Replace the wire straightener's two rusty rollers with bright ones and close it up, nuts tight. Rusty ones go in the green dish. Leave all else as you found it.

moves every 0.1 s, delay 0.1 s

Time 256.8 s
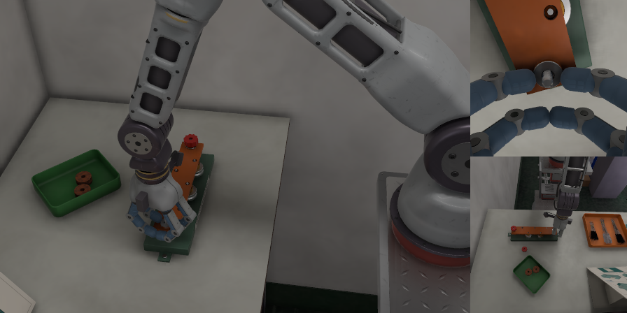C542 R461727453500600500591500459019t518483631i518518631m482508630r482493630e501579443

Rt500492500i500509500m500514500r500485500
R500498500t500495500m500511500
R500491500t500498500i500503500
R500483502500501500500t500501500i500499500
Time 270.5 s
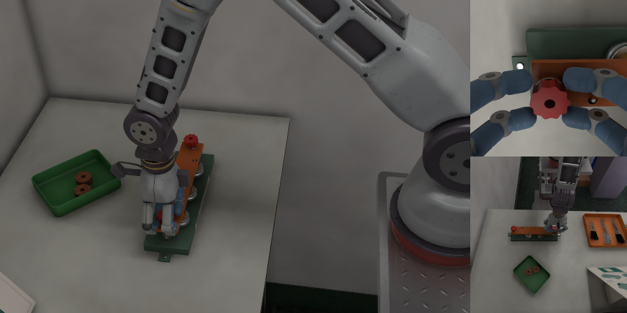C542 R463725457500600500502500600022t518481630i518519631m482519631r482481631e503577446

R500500500500438500500
R500501500500437500500
R500501500500438500500
R500500500500438500500
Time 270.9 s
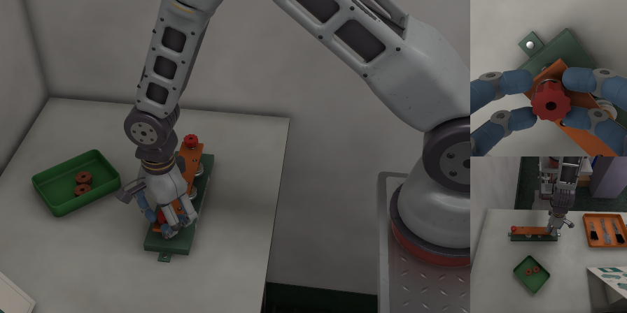C542 R463725457500600500417500556022t518481630i518519631m482519631r482482631e503577446

R500500500500438500500
R500500500499437500500
R500500500499437500500
R500500500499438500500
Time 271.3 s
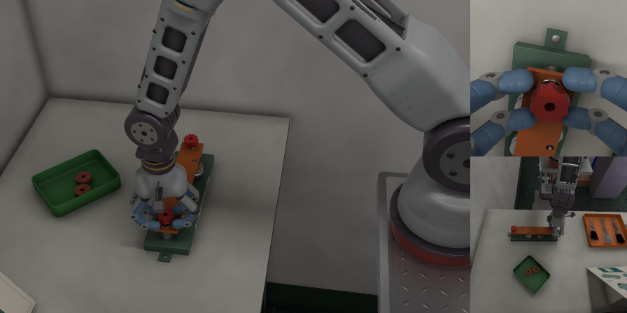C542 R463725457500600500402500481022t518481630i518519631m482519631r482482631e503577446

R500500500500438501500
R500500500500438501500
R500500500500437500500
R500501500500438500500
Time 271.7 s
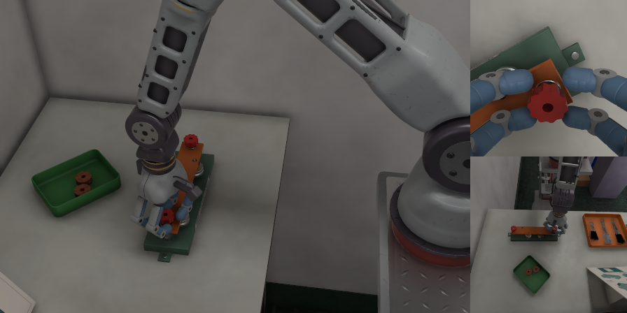C542 R463725457500600500463500407022t518481630i518519631m482519631r482482631e503577446

R500501500500438500500
R500500500500438500500
R500500500500437500500
R500500500499437500500
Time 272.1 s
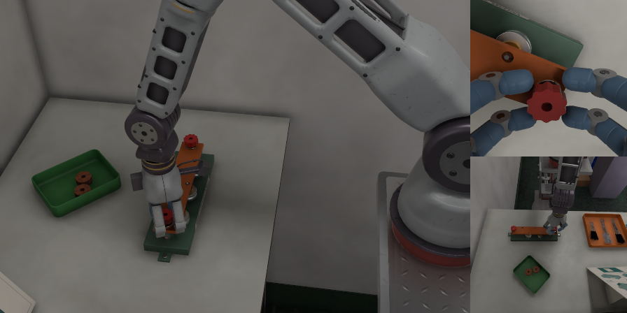C542 R463725457500600500549500413022t518481630i518519631m482519631r482482631e503577446

R500500500499442500500
R500500500500463500500
R500500500500485500500
hold
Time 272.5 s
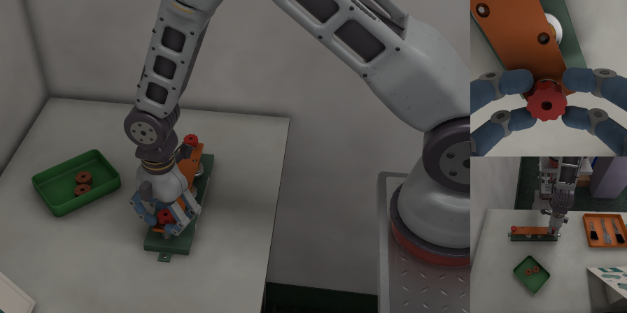C542 R463725457500600500588500452022t518481630i518519631m482519631r482482631e503578446

hold
R500500500500501501500t500501500i500498500m500498500r500502500
R500500500501502501500t500505500i500495500m500495500r500505500
R500500500501503500500i500495500r500505500
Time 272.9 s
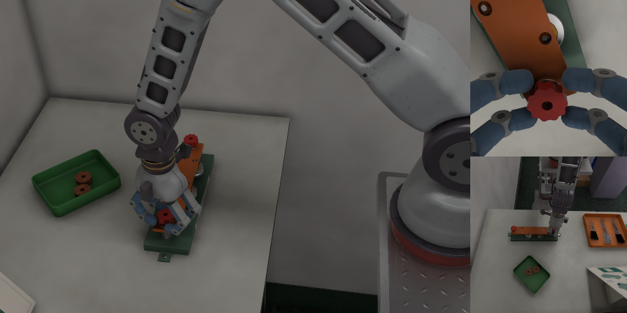C542 R463725457500600500587500451019t518482630i518517631m482517631r482483631e503577446

Ri500495500m500495500r500505500
R500500500500502500500t500498500i500495500m500495500r500505500
R501500500500507500500i500498500m500495500r500505500
R500500500500527500500i500500499m500495500r500506500
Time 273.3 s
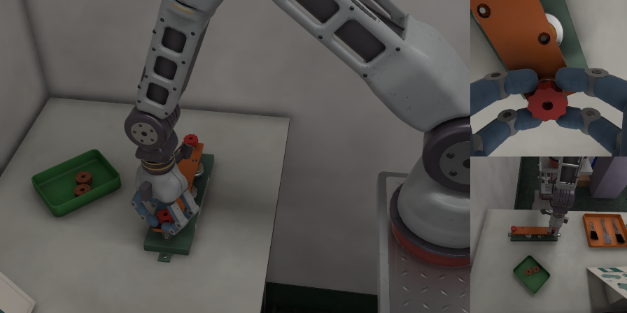C542 R463725457500600500585500448013t518484631i518513631m482512631r482487631e503578446

R500500500500548500500m500500499r500506499
R500501500500559500500m500501499r500506499
R501501500500562500500t500503499i500497499m500497498r500503498
R501501500500563499500t500506498i500493497m500492497r500506496
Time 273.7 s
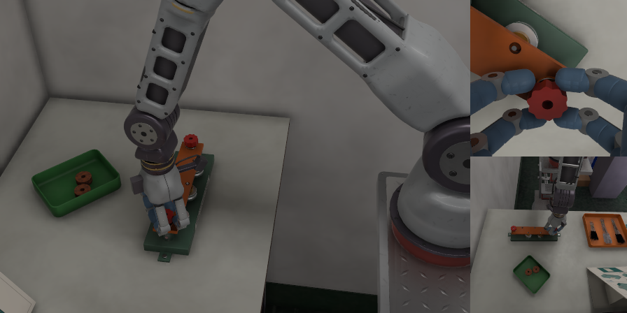C542 R463726457499600500524501403014t518483630i518513630m482511630r482492631e503578446

R502500500500563499500t500508497i500490495m500489495r500509494
R502500500500563500500i500489495m500490495r500511493
R502500500500563500500i500490495r500510494
R502500499500563500500t500507497i500489495m500491495r500511494
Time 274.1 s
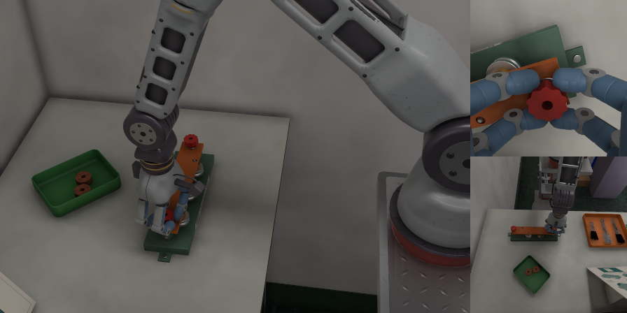C542 R463726458500600500440500420009t518486630i518511630m482507629r482492630e502578446

R502500499500563499500r500510494
R502500499500563499500
R502500498500563500500
R501500498501563500500
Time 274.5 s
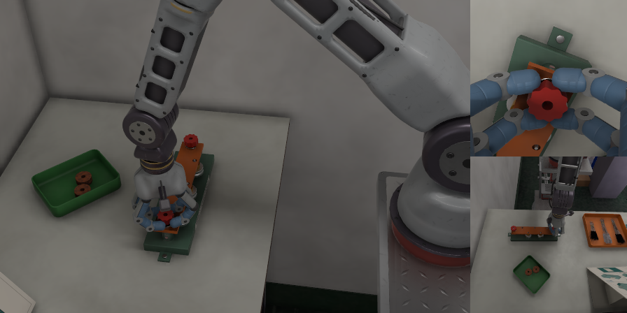C542 R463726458501600500401500486008t518487630i518511630m482507629r482493630e502578446

R501500498501562500500
R501500498500562499500
R501500498500563500500
R500500498501563500500
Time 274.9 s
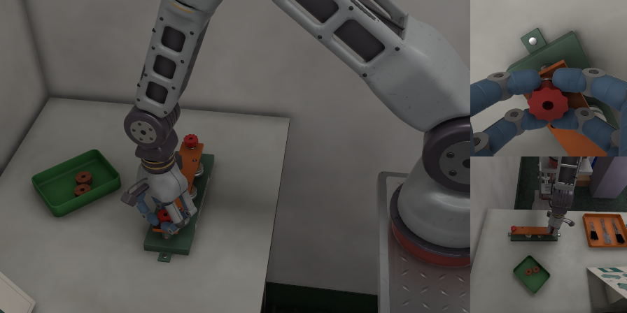C542 R463726458500600499435501576008t518487630i518511630m482508630r482493630e503578447

R500500498501563499500
R499500498500563499500
R499500498501563500500
R499500499501562500500
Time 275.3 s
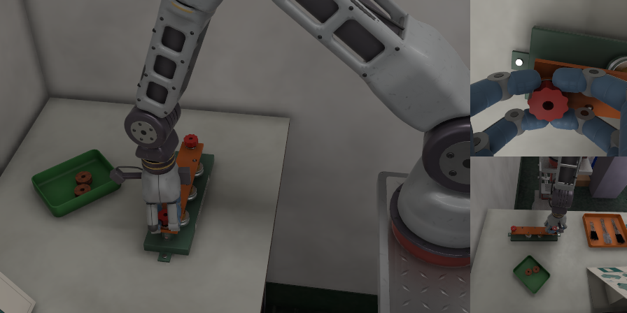C542 R463726457500600500518500598008t518487630i518511630m482508630r482493630e503578447

R499500499500562499500
R499500499500563499500
R499500499501563499500
R499500499501563500500
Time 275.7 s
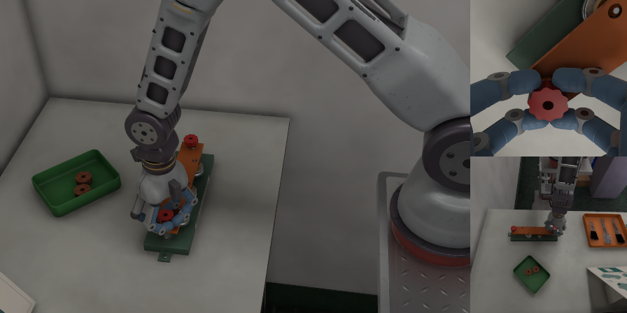C542 R463726457500600500588500548008t518487630i518511630m482507630r482493630e502578446

R499500500500558500500
R500500500500538500500i500489494r500509496
hold
Rt500505497i500490495m500492497r500507496
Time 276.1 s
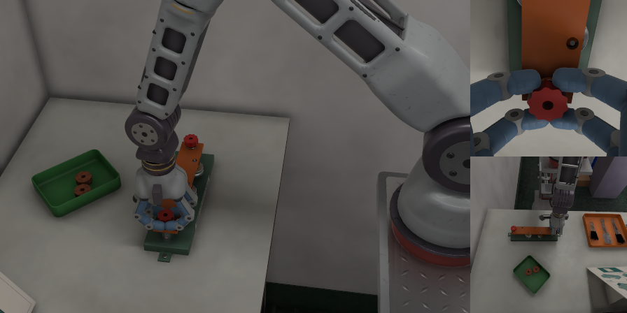C542 R463726457499600500600501494008t518487630i518511630m482507629r482493631e502578446

Rt500504498i500492496m500494498r500506497
Rt500503498i500494497m500495498r500505497
Rt500501499i500498499m500498499r500502499
R500500500500498500500t500501500i500499500m500500499r500501500
Rt500500499i500501500m500501500r500500499
R500500500500497500500t500499500
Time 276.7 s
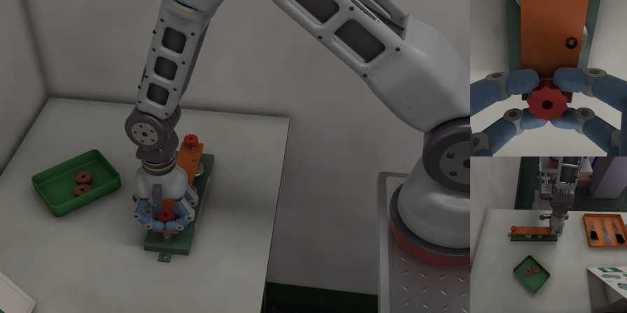C542 R463726457500600500600501496011t518485630i518512631m482508630r482491632e503578446

Ri500501499m500501499r500499499
R500500500500494500500t500497500i500503500m500503500r500497500
R500500500500474500500t500493501i500507500m500510500r500491500
R500500500499452500500t500493500i500507500m500512500r500488499
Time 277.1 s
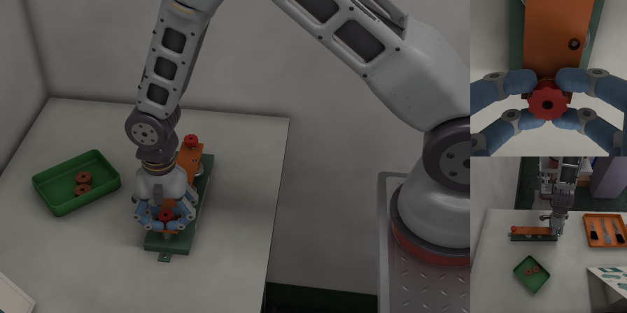C542 R463726457500600500599500512018t518482631i518516630m482512630r482488631e503578446

R500500501499440500500t500496500i500506500m500509500
R500500501500438500500t500501499i500501500m500503500r500496499
R500500500500438501500t500504500i500499500r500501500
R500500499500437501500
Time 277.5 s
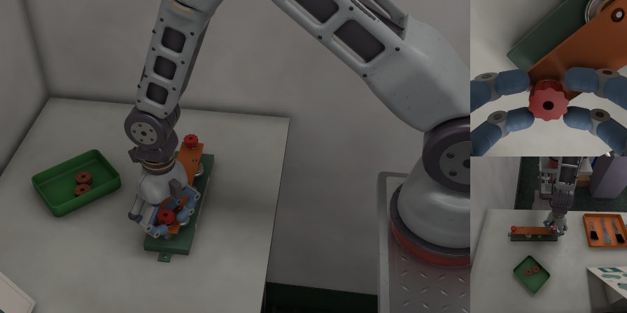C542 R463726457500600500564500577025t518479630i518520630m482520630r482479630e502578446

R500500500500437500500
R500500500500438500500
R500500500499438500500
R500500500499438500500
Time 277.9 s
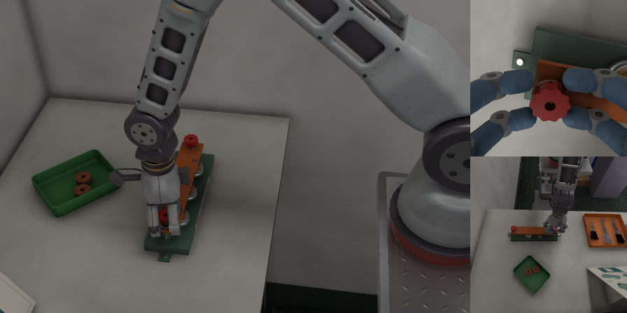C542 R463726457500600500470500595021t518482631i518519630m482519630r482481630e502578446

R500500500500437500500
R500500500500437500500
R500500500500438500500
R500500500499438500500
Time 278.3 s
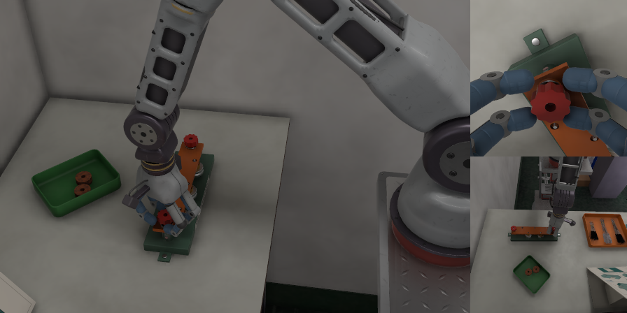C542 R463726457500600500411500546021t518482631i518519630m482519630r482481630e502578446

R500500500499438500500
R500499500499438501500
R500500500500438501500
R500500500500437500500
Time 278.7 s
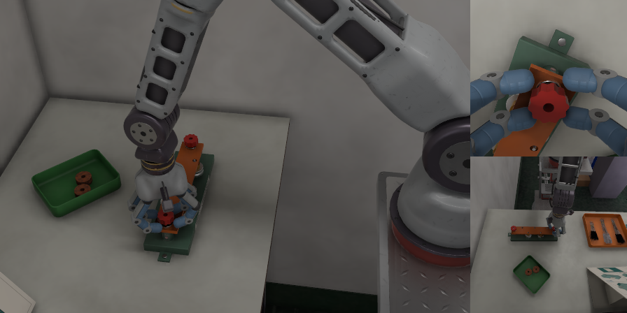C542 R463726457500600500413500451021t518482631i518519630m482519630r482481630e503578446

R500500500500437500500
R500499500500438500500
R500500500500438500500
R500500500500438500500
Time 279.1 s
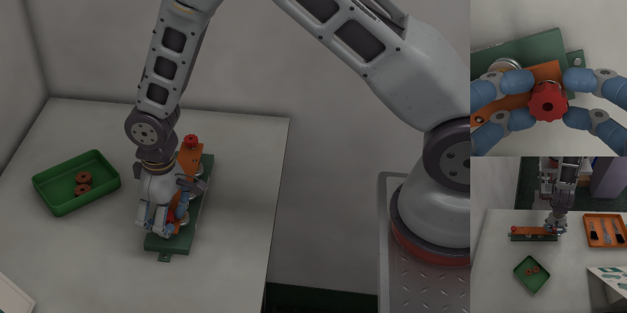C542 R463726457500600501484501401021t518482631i518519630m482519630r482481630e503578446

R500500500499438500500
R500500500499438500500
R500500500500437500500
R500500500500441501500
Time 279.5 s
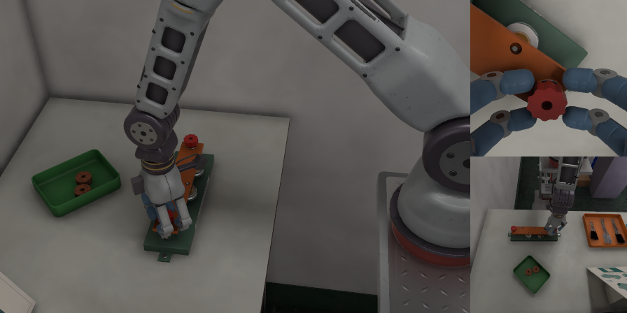C542 R463726457500600500558500418021t518482631i518519630m482519630r482481630e503578446

R500500500500462501500
R500500500500485500500
hold
hold
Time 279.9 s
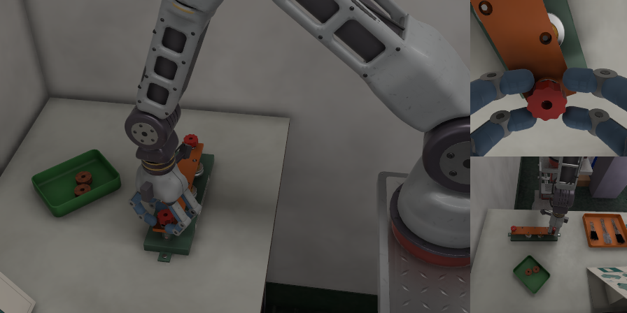C542 R463726457500600500588500452021t518482631i518519630m482519630r482481630e503578446

R500500500500502500500t500501500i500499500m500499500r500501500
Rt500504500i500495500m500496500r500505500
R500500500500502500500
R500500500500503500500t500504500i500495501m500496501
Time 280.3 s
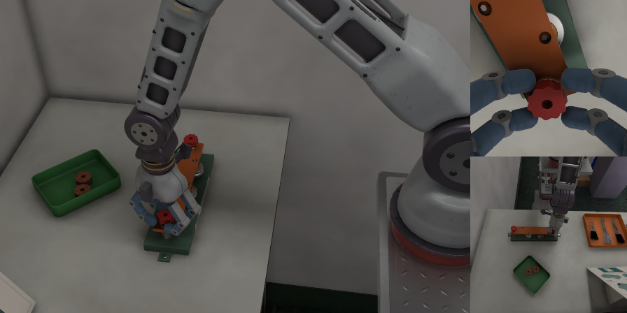C542 R463725457500600500587500450015t518484631i518516630m482517630r482485630e503578446

R500500500500503500500t500498500i500495501m500496501r500505501
R500500500500507500500i500495500m500496500
R500500500500526500500i500500499m500495500r500505500
R500500500500548500500m500495500r500506499
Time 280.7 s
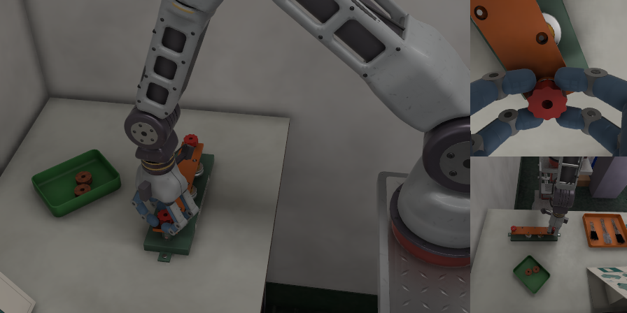C542 R463725457500600500582500443014t518483631i518512631m482513631r482488631e503577446

R500501500500559500500m500495500r500506499
R501501501500562500500i500501500m500495500r500506500
R501500501500562499500t500503499i500498499m500498498r500502498
R501500500500563499500t500506498i500494497m500495496r500505496
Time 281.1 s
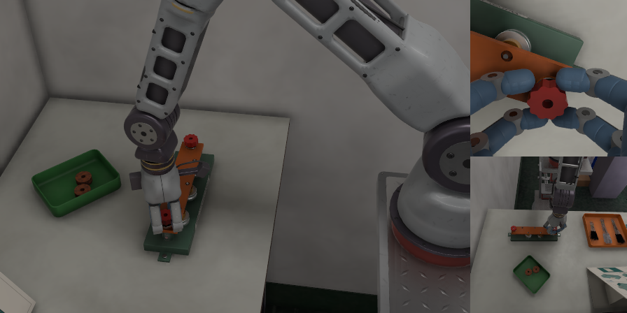C542 R462725457500600500502500400015t518483631i518514631m482509631r482492632e503578446

R502501500500563500500t500508497i500490495m500491494r500509494
R502500500500563500500t500507497i500489495m500490494r500510494
R502500499500562500500
R502500499500562499500t500507497i500489495m500490495r500510495
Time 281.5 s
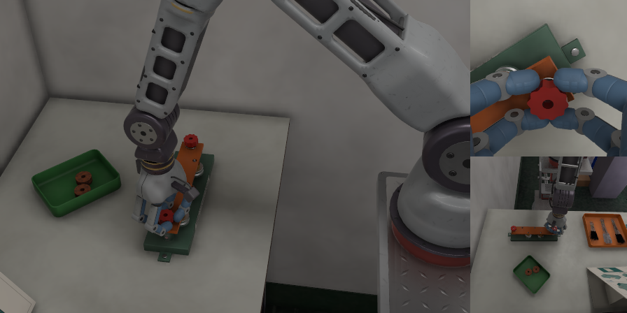C542 R463726458500600500423500436010t518486630i518511630m482507630r482493630e502578446

R502500499500562499500i500490495
R501500499500563500500
R501500498501563500500
R501500498501562500500
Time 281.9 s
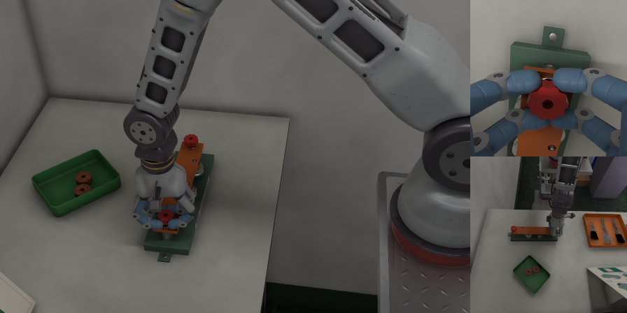C542 R463726458500600500402500520009t518487630i518511630m482507630r482494630e502578447

R500500498500562500500
R500500498500563500500
R500500498500563499500
R499500498501562499500
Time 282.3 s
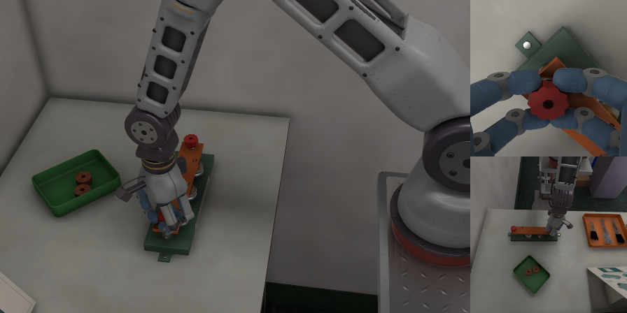C542 R463726458500600500444500583009t518487630i518512630m482507630r482494630e503578447

R499500499501562500500
R499500499501562500500
R499500499500562500500
R499500499500562499500
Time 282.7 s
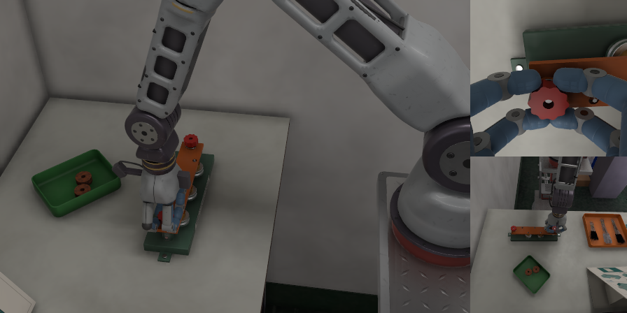C542 R463726457500600500539500592009t518487630i518512630m482507630r482494630e503578446

R499500500501563499500
R499500500501563499500
R499500500501562500500
R499500500500558500500
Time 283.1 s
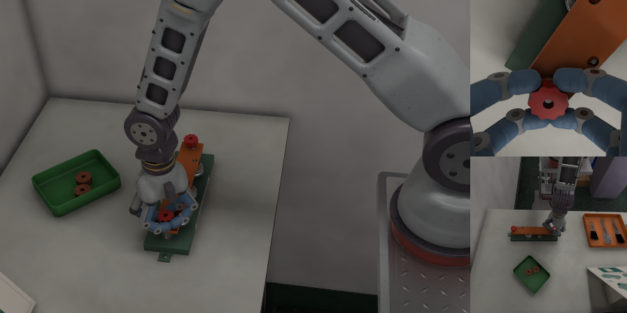C542 R463726457500600500596500527009t518487630i518512630m482507630r482494630e502578446

R499500500500538500500
R500500501
hold
R500500501500500500500t500505497m500492496r500508495
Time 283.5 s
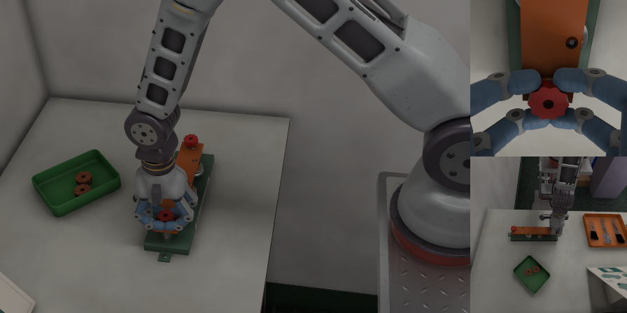C542 R463726457500600500600500494009t518487630i518512630m482507630r482494630e502578446

Rt500506496m500491495r500509494
hold
R500500500500500500500r500509495
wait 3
R500500501500499500500t500505497i500491496m500492496r500507496
R500500501500498500500t500502498i500496498m500497498r500503498
R500500501499497500500t500499500i500499500m500499500r500501500
